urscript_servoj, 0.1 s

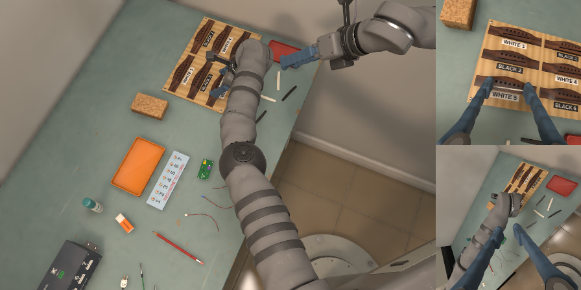R joints 86 32 -68 111 -137 90 58, 578 0 332, 49 45 -74, 4 -87 -50, 22. L joints 79 1 -99 37 -143 82 65, 771 118 37, 39 29 -88, 67 -74 5, 67. Camera 182 309 1071, 36 -8 -93, -42 -91 -8
servoj([1.4979, 0.5645, -1.1879, 1.9423, -2.3859, 1.5637, 1.0040]) # right
rq_move(211) # right
servoj([1.3713, 0.0123, -1.7263, 0.6430, -2.4943, 1.4359, 1.1373]) # left
rq_move(117) # left

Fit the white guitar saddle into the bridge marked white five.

servoj([1.3741, 0.0188, -1.7362, 0.6560, -2.4943, 1.4504, 1.1234]) # left
rq_move(130) # left
